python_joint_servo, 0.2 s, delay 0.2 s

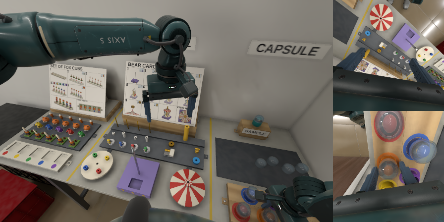R joints 42 96 -100 131 -133 47 -29, 179 -388 49, 0 -1 -100, 99 -16 0, 51. L joints 111 1 -96 83 -69 87 -100, 410 -77 360, 0 0 -100, 0 100 0, 110. Torso joints 494. Base. Head -10 40. Camera 113 -15 629, 75 -13 -64, -17 -98 0
right.servo_j([0.736, 1.678, -1.741, 2.279, -2.313, 0.820, -0.507])
right.gripper.move(0.051)
left.servo_j([1.934, 0.023, -1.673, 1.453, -1.199, 1.526, -1.739])
left.gripper.move(0.110)
torso.move(0.494)
base.move(0.000, 0.000, 0.000)
head.move(-0.174, 0.698)

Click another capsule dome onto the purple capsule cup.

right.servo_j([0.735, 1.679, -1.740, 2.282, -2.316, 0.822, -0.504])
right.gripper.move(0.057)
head.move(-0.176, 0.698)
